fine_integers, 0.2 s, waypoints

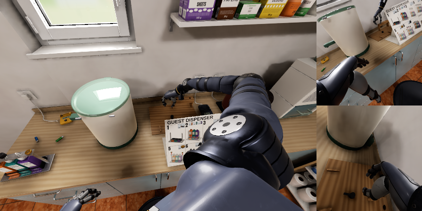R 482 -521 144, -2 2 -100, 90 44 -1, 35, tips 15 22 124, 24 72 125, 6 72 125, -10 40 66, -22 39 60. L 303 120 145, -18 -29 -94, -66 74 -10, 96, tips 15 12 123, 21 -106 124, 4 -106 125, -13 -107 122, -28 -104 102. Base. Head -44 47. Camera 107 -56 776, 49 -47 -73, -69 -72 0
48236,-52055,14422,-16496,-26446,-71,3496,1517,2185,12422,2354,7162,12538,642,7200,12501,-973,4024,6583,-2150,3905,5957,30346,11968,14480,9975,-26755,3066,9600,1504,1200,12308,2110,-10565,12424,398,-10619,12530,-1255,-10691,12154,-2814,-10437,10222,0,0,0,-7664,8212

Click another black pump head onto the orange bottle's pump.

46417,-53439,9495,-16279,-26757,-31,3492,1443,2119,12425,2351,7159,12540,642,7204,12498,-977,4037,6556,-2133,3907,5963,30392,11974,14472,9973,-26751,3057,9600,1502,1198,12309,2112,-10565,12424,398,-10619,12530,-1257,-10691,12154,-2815,-10436,10223,-2,0,-1,-7661,8212
